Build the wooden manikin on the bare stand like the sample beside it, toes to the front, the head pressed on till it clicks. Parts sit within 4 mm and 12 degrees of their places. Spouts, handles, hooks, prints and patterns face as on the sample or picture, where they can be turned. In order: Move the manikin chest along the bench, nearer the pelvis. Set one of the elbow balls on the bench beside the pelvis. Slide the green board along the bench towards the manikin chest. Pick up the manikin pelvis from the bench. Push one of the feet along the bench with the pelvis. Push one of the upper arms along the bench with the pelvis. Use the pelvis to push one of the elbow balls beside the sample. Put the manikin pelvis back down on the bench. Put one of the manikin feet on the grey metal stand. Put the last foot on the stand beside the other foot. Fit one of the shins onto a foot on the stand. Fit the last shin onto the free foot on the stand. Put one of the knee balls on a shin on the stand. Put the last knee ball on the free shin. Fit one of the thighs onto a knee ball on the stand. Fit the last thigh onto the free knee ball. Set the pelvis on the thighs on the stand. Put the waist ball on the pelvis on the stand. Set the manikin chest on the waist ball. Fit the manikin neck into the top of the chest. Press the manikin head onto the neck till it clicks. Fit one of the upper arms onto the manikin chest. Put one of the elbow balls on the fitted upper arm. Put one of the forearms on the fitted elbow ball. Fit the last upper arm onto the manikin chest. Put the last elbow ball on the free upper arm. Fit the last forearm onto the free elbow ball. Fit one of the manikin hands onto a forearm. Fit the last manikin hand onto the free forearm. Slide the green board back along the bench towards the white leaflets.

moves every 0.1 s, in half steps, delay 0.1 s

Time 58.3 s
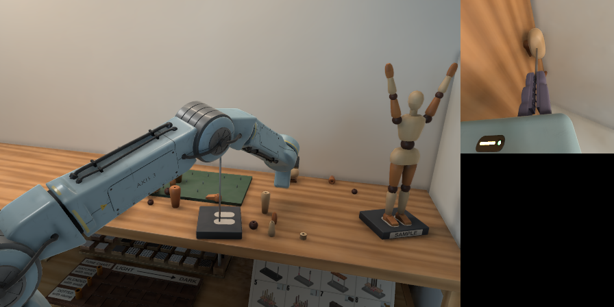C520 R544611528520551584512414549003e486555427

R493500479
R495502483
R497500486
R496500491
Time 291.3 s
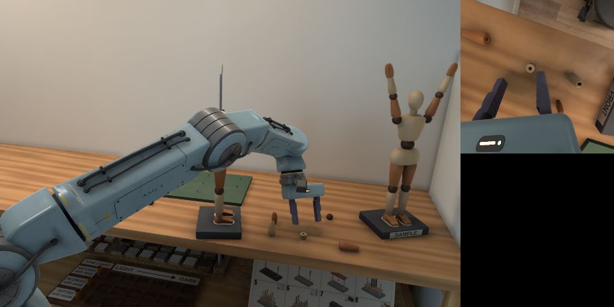C520 R544625463511590458404500472053e492558422

R503520492
R506530489
R506534489
R508528492
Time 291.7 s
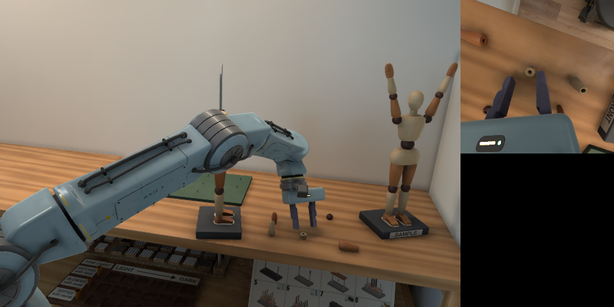C520 R545629462512590458404500472031e493559421

R506518498
R504510500
R504506500
hold
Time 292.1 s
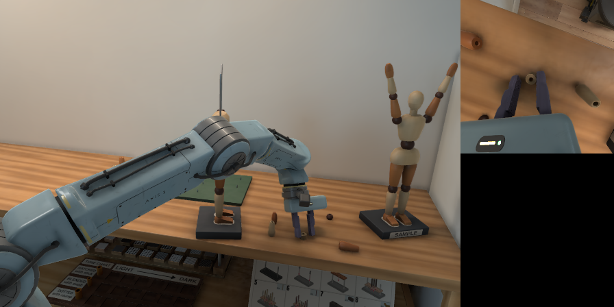C520 R546633461512590458404500472028e494561421

hold
hold
R500500500499500498484
hold
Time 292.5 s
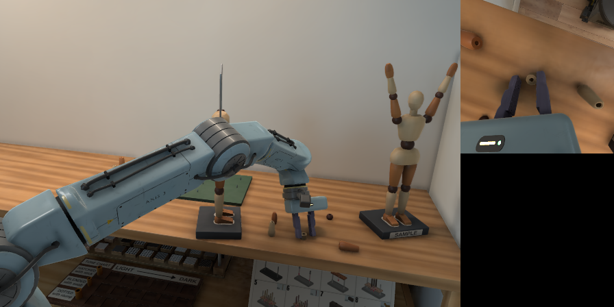C520 R546634461512590458404500472028e494562421

hold
hold
R500500500500500500494
R500500500500500500494
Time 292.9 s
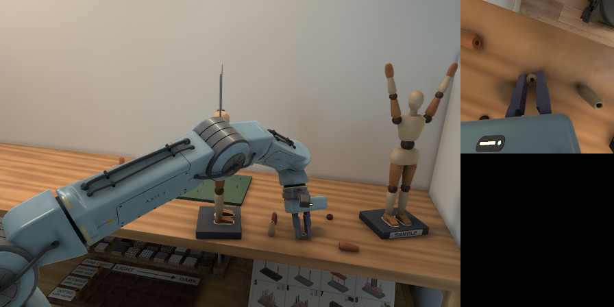C520 R546634461513590458404500472016e494562421

R500492500
R500478500
R494458496500506500500
R488438492500518500500
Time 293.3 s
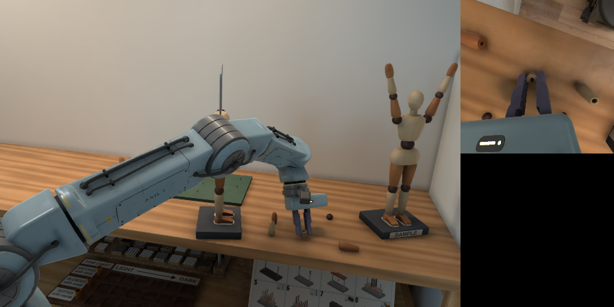C520 R546631461512590458404500472015e494561421

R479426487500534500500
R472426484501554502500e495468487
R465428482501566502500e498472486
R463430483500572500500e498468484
